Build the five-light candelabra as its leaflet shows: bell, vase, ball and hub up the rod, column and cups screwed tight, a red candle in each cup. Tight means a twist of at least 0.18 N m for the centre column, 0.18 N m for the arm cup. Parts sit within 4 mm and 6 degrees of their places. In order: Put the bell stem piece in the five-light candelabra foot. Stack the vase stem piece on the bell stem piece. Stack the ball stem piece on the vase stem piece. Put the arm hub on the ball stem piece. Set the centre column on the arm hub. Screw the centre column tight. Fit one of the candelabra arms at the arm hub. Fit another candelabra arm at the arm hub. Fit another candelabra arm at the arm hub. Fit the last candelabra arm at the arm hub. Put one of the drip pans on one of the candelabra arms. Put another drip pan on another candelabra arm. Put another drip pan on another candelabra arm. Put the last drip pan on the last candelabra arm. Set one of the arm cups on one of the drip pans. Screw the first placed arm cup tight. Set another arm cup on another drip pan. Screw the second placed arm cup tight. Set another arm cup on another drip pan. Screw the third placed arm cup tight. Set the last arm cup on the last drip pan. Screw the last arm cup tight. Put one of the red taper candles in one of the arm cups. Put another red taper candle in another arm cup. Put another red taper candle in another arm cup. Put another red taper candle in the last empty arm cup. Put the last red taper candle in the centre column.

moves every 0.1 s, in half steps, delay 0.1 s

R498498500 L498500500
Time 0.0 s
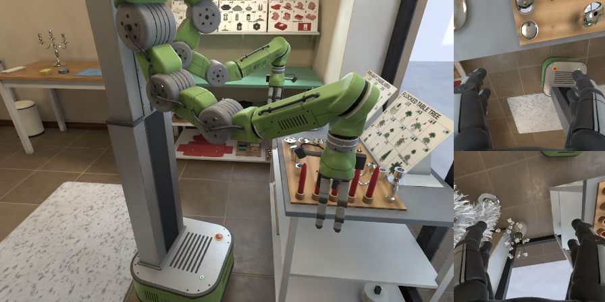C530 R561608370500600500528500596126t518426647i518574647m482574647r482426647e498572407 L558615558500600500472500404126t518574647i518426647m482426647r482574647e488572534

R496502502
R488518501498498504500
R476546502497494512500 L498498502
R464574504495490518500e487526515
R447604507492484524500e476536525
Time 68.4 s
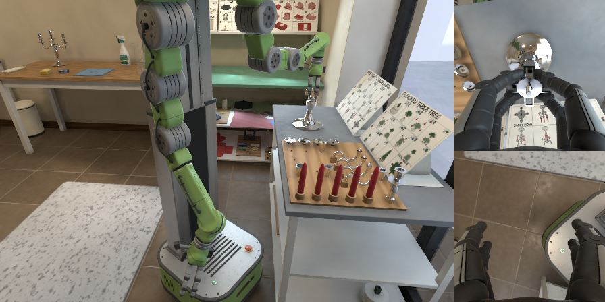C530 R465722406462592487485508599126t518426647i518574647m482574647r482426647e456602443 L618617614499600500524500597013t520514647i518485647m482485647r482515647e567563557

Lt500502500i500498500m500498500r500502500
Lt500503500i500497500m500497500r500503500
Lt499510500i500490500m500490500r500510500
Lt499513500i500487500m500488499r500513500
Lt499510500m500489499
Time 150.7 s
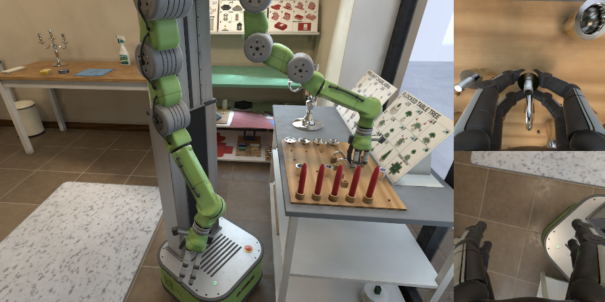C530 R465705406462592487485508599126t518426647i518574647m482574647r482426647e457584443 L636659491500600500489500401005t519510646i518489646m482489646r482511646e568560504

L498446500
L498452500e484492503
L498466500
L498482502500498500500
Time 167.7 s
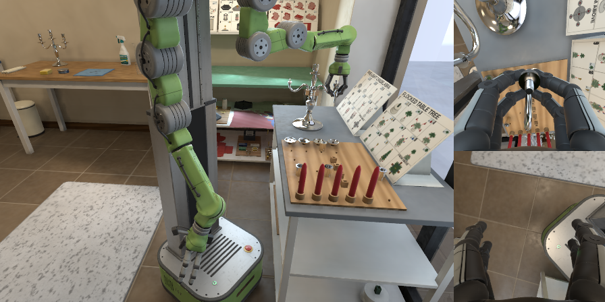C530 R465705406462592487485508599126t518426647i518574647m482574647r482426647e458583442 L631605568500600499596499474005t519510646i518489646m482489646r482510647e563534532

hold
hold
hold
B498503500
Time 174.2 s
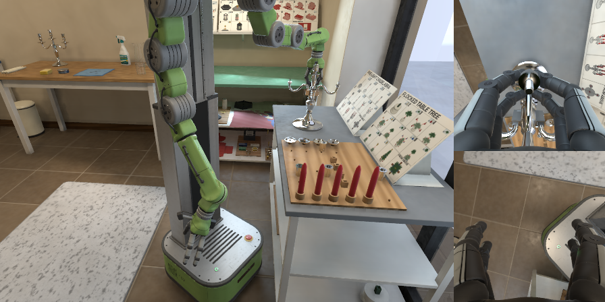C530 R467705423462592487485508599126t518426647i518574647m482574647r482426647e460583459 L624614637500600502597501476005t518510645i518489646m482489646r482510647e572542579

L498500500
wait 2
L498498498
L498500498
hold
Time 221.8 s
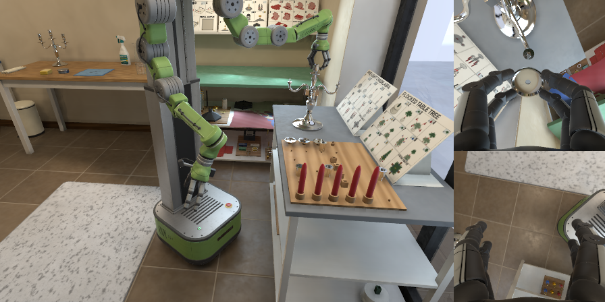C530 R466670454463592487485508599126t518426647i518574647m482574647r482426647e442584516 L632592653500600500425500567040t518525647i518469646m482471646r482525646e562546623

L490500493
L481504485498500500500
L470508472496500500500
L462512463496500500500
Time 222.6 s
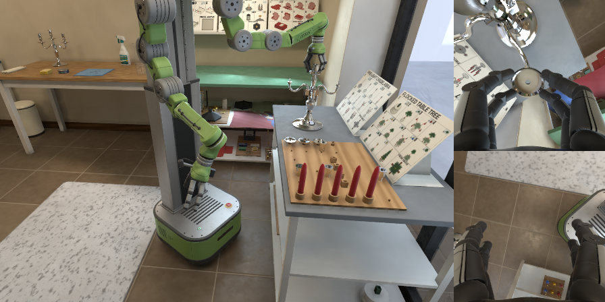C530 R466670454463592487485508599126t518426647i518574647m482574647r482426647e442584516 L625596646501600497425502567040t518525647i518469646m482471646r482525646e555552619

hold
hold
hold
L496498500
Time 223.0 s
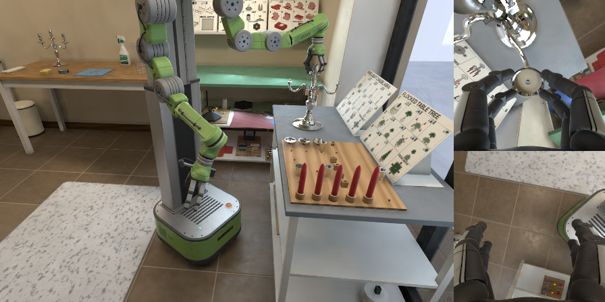C530 R466670454462592487485508599126t518426647i518574647m482574647r482426647e442584516 L625597645500600497425502567040t518525647i518469646m482471646r482525646e555552619

hold
L496500500
L496506500
L496514500
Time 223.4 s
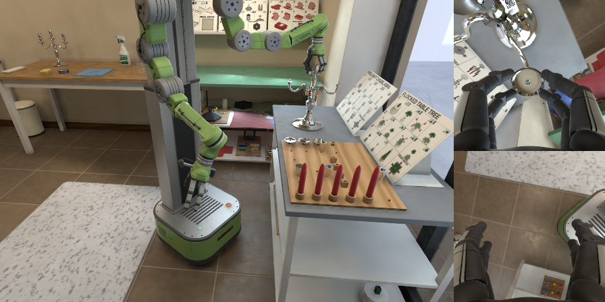C530 R466670454462592487485508599126t518426647i518574647m482574647r482426647e442584516 L625598645500600497425502567040t518525647i518469646m482471646r482525646e555552619

L496514500
hold
hold
hold
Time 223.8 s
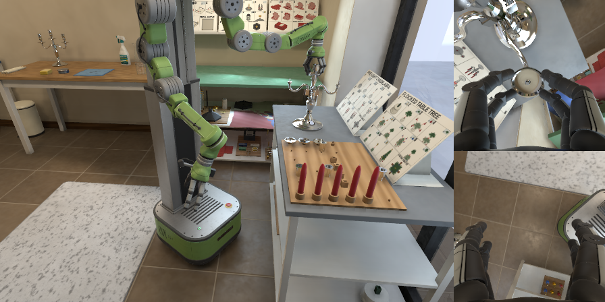C530 R466670454462592487485508599126t518426647i518574647m482574647r482426647e442584516 L625600645500600497425502567040t518525647i518469646m482471646r482525646e555553619

hold
hold
L496498500
hold
Lt500492498i500506500r500493499
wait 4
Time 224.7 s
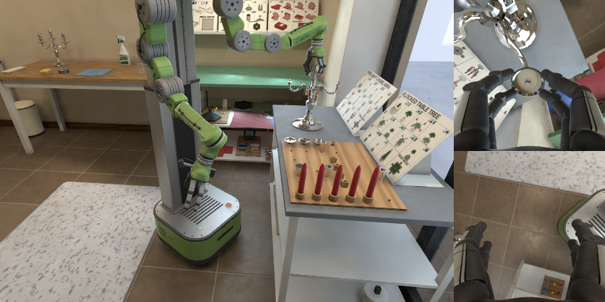C530 R466670454462592487485508599126t518426647i518574647m482574647r482426647e442584516 L625600645500600497425502567040t519525647i518469647m482471646r482525646e555554619

L496506498
L496514498t500495499i500505499m500510498r500494499
L496512500t500498500i500502500m500503500r500498500
Lt500501500i500499500m500499500r500501500
L498500500t500501500i500498500m500499500r500501500
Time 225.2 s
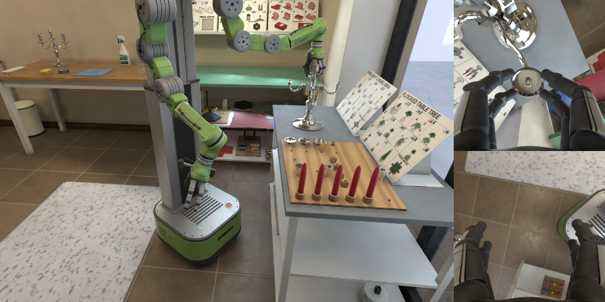C530 R466670454462592487485508599126t518426647i518574647m482574647r482426647e442584516 L625602645500600497425502567040t519525647i518469647m482471646r482525647e554555619

Lt500502500i500498500m500498500r500502500
Lt500502500i500497500m500498500r500503500
Lt500507500i500495500m500494500r500507500
Lt500508500m500494500r500507500
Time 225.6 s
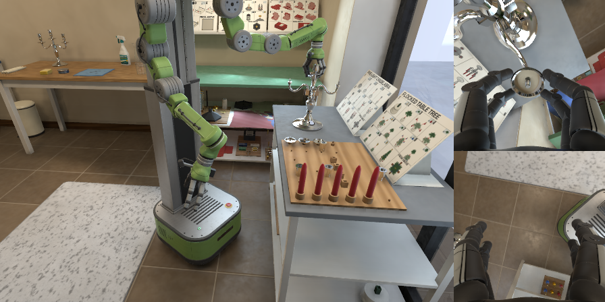C530 R466670454462592487485508599126t518426647i518574647m482574647r482426647e442584516 L625602645500600497425502567045t519528647i518467647m482469647r482527647e555555619

Lt500506500i500499500m500496500
Li500502500m500501500
Lm500502500
hold
hold
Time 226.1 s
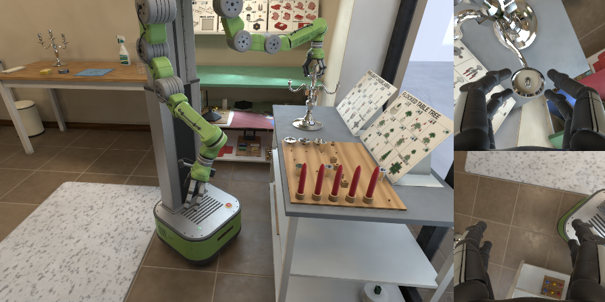C530 R466670454462592487485508599126t518426647i518574647m482574647r482426647e442584516 L625602645500600497425502567054t519535647i518465647m482465647r482534647e555555619

L498472500
L498446496500502500500t499501500i500499500m500498500r500502500
L507424478500506500500
L517422457500510500500
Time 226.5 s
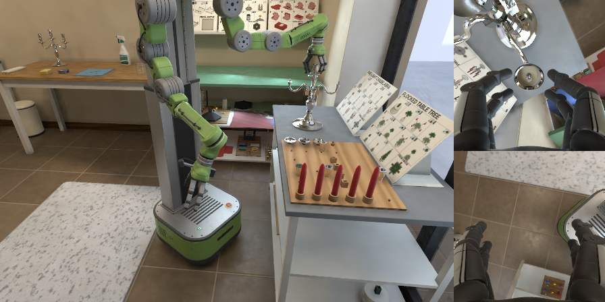C530 R466670454462592487485508599126t518426647i518574647m482574647r482426647e442584516 L625596645500600497426502567054t519535647i518465647m482465647r482535647e555552619

L530430434500514500500
Re500502500 L540450416500516502500e528446466
L542476405500516502500e531462458
L543498401500516500500e531484456
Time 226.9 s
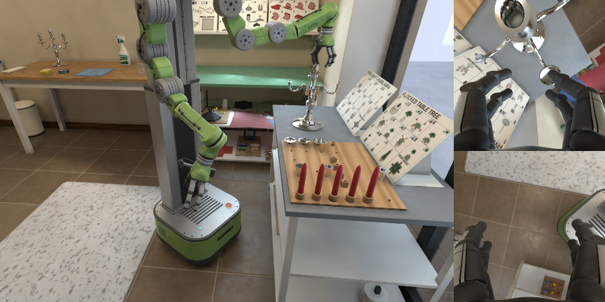C530 R466670454462592487485508599126t518426647i518574647m482574647r482426647e442584516 L632583630499600498433501574055t518536647i518465647m482464647r482536647e560541614

L537518400500516498500e523504455
L528532402500516498500e515514453
Re502496498 L514548405500516498500e507530454
L502558408500516498500e497538456
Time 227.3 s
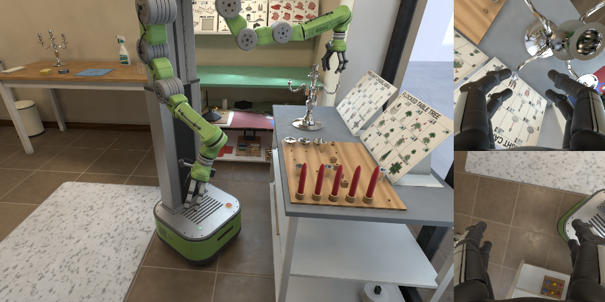C530 R466670454462592487485508599126t518426647i518574647m482574647r482426647e442585516 L640588609499600498442501582055t518536647i518465647m482464647r482536647e565540604

Re502496498 L492566411500516498500e489548459
L483574417500516498500
L477578422500514498500
L473578428500514500500
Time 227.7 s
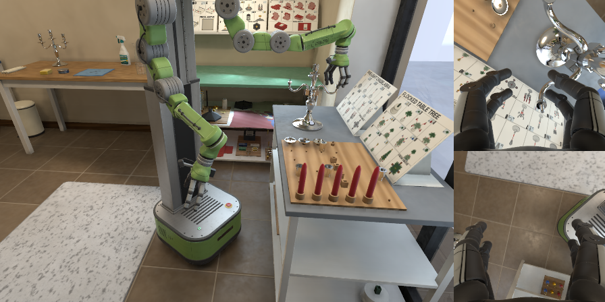C530 R466670454462592487485508599126t518426647i518574647m482574647r482426647e442584516 L638603591499600499452501588055t518536647i518465647m482464647r482536647e563550596

L468580432500516500500
L464582434500516498500
L458580435500516498500
L450576437500516498500
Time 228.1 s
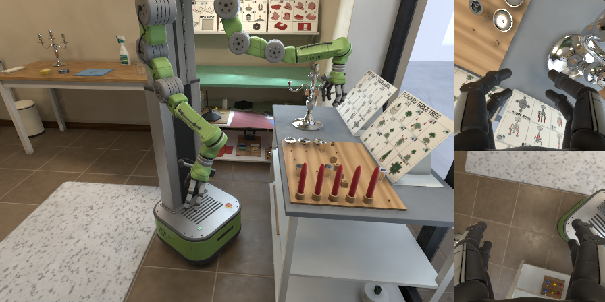C530 R466670454462592487485508599126t518426647i518574647m482574647r482426647e442584516 L632620577499600500462500593055t518536647i518465647m482464647r482536647e557560589

L438570442500516500500
L427566445498516500500
L421562449498514500500
L417560451500514498500
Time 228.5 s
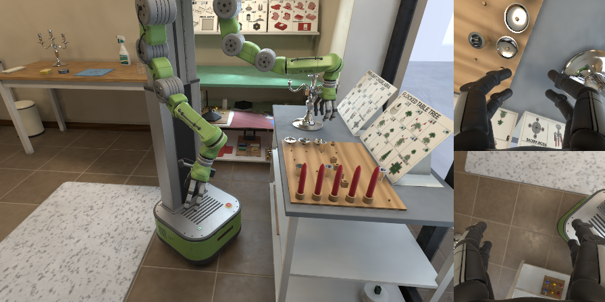C530 R466670454462592487485508599126t518426647i518574647m482574647r482426647e442584516 L619635565499600499473500596055t518536647i518465647m482464647r482536647e546569585

L417556451500516498500
L417554453500516500500
L428546461500514500500
L444534472500510500500
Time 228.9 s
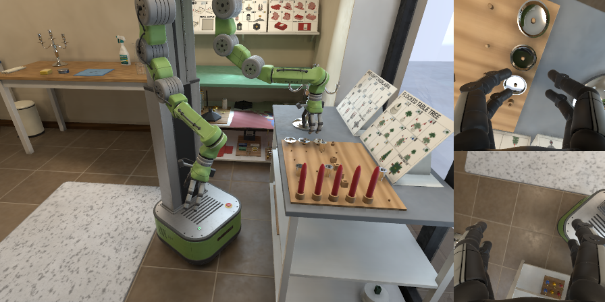C530 R466670454462592487485508599126t518426647i518574647m482574647r482426647e442584516 L602647555500600500484500599055t518536647i518465647m482464647r482536647e532577584

L467518484
L488506495
hold
hold
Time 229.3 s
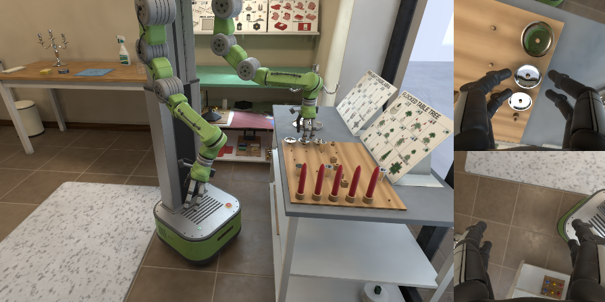C530 R466670454463592487485508599126t518426647i518574647m482574647r482426647e442584516 L597651552500600500487500599055t518536647i518465647m482464647r482536647e527579584

hold
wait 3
L500500502
hold
hold
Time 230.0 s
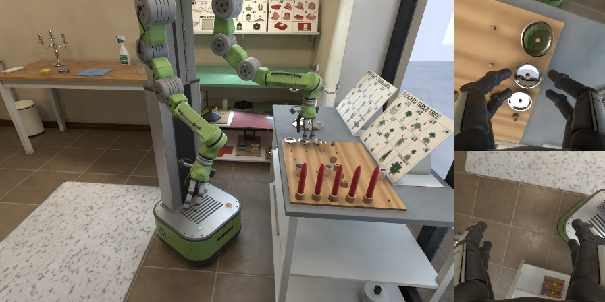C530 R466670454463592487485508599126t518426647i518574647m482574647r482426647e442584516 L597651552500600500487500599055t518536647i518465647m482464647r482536647e527579584

hold
L500506498
L502516498500502500500
L502528498
L500534498
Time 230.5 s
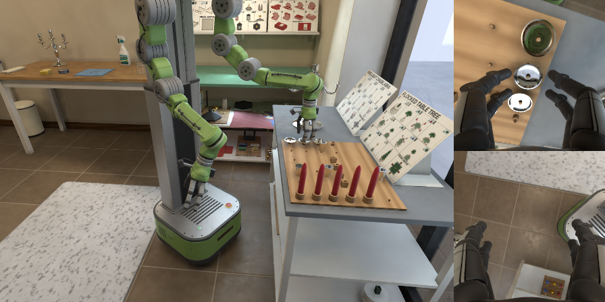C530 R466670454463592487485508599126t518426647i518574647m482574647r482426647e442584516 L597653552500600500487500599055t518536647i518465647m482464647r482536647e528580584

L498532498
L500522500
L498510502
hold
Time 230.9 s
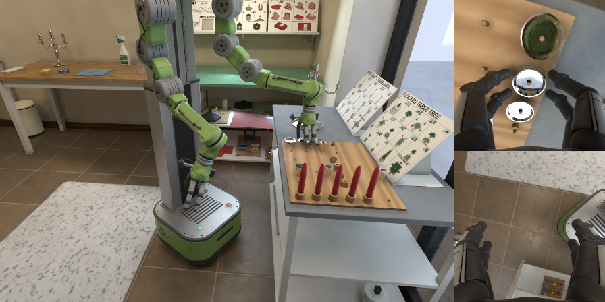C530 R466670454463592487485508599126t518426647i518574647m482574647r482426647e442584516 L597659551500600500488500599055t518536647i518465647m482464647r482536647e529581583

hold
Lt500496500i500503500m500503500r500497500
Lt500491500i500509500m500508500r500491500
Lt500488500i500512500m500512500r500488500
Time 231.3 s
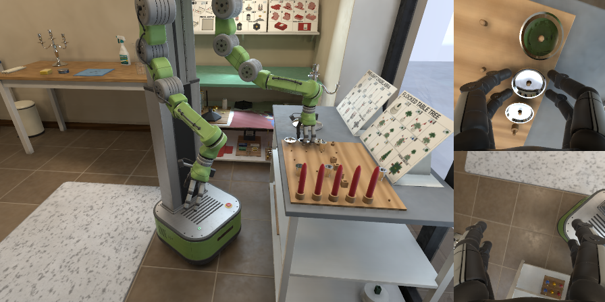C530 R466670454463592487485508599126t518426647i518574647m482574647r482426647e442584516 L597659551500600500488500599052t518534647i518466647m482465647r482535647e529581584

Lt500494500i500506500m500511500
Li500501500m500505500
Lt500495498i500507498m500504498r500495498
Lt500493498i500510497m500507498r500493498
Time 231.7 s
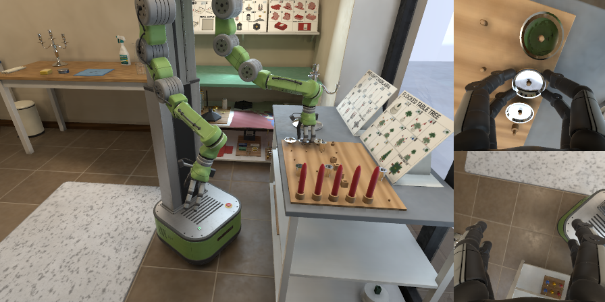C530 R466670454463592487485508599126t518426647i518574647m482574647r482426647e442584516 L597659551500600500488500599040t518527647i518471647m482471647r482528647e529581584

hold
Lm500508498r500493498
hold
hold
hold
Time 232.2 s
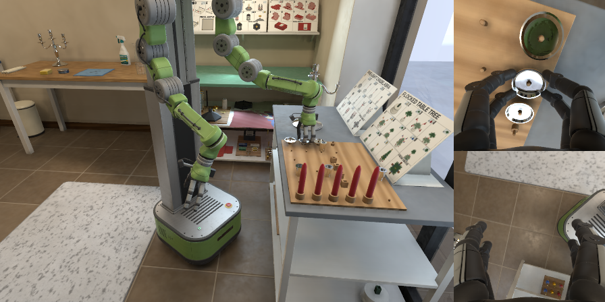C530 R466670454462592487485508599126t518426647i518574647m482574647r482426647e442584516 L597659551500600500488500599038t518526647i518472647m482472646r482527647e529581584

hold
hold
L500474500500498500500
L502448502500494500500
L510420505500486500500
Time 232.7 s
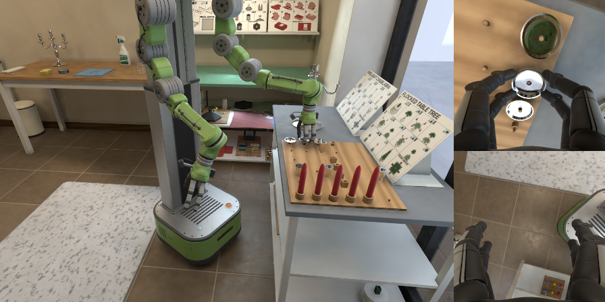C530 R466670454462592487485508599126t518426647i518574647m482574647r482426647e442584516 L598656551500600500487500599038t518526647i518472647m482472646r482527646e529580584

L521404509500476500500t500493498i500510498m500509498r500491498
L537396514500468502500t500492498i500511498m500510498r500490498e532468496
L549396519500466502500e545464493
L559400524500466502500i500512497
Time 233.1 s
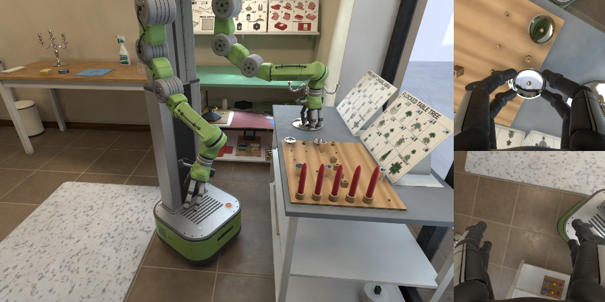C530 R466670454463592487485508599126t518426647i518574647m482574647r482426647e442584516 L603637553500600500469500595038t518526647i518472647m482472646r482527646e531576584

L562404530500466500500
L562410538500466500500t500493498i500510497m500508498r500492498
L561412546500468500500t500494498i500508498m500507498r500493498
L560418558500468500500
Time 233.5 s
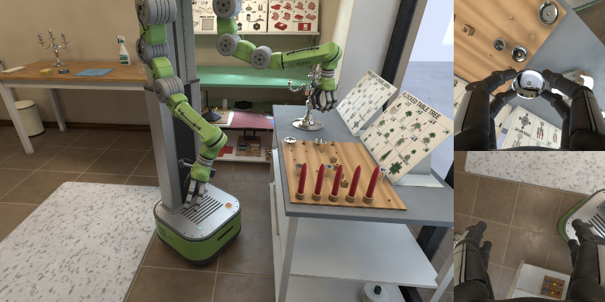C530 R466670454462592487485508599126t518426647i518574647m482574647r482426647e442584516 L616618560500600500447500585038t519526647i518473647m482472646r482527647e542566583

L558424566500468500500
L555432574502466500500m500507499
L555436580502466500500
L555444586500468500500
